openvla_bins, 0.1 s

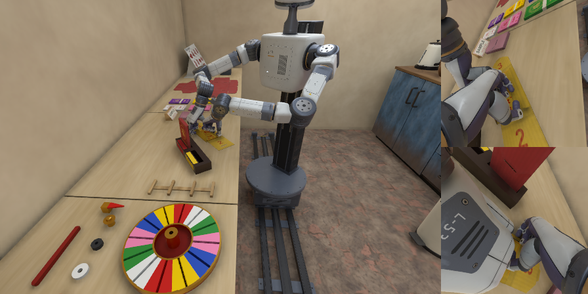R -111 -79 1095, 21 76 62, -81 49 -32, 22, tips 17 22 106, 16 73 108, 6 43 74, -10 40 66, -22 39 60. L -27 -63 1065, 4 86 51, 54 41 -73, 12, tips 17 -28 106, 18 -65 107, 6 -44 75, -10 -40 66, -22 -39 59. Base. Camera 525, -4 -84 -54

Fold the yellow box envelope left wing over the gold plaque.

129 127 127 128 128 128 58 128 128 128 128 128 128 128 128 128 128 128 128 128 128 128 128 128 128 128 128 128 47 128 128 128 128 127 128 128 128 128 128 128 128 128 128 128 128 128 128
